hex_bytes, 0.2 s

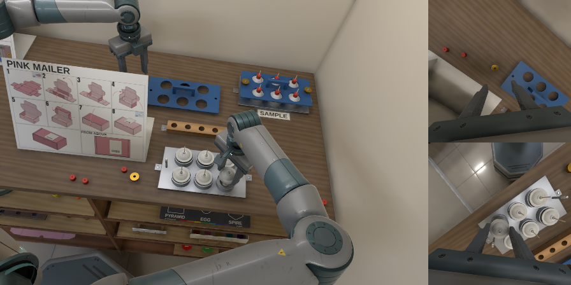R 147 864 445, 0 100 0, -66 0 75, 55. L -185 818 794, 0 100 0, 75 0 66, 67. Base. Camera 950, 10 84 54, 99 -12 0

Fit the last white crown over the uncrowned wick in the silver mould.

80380082E800800800A648008008008008008007A7800800800
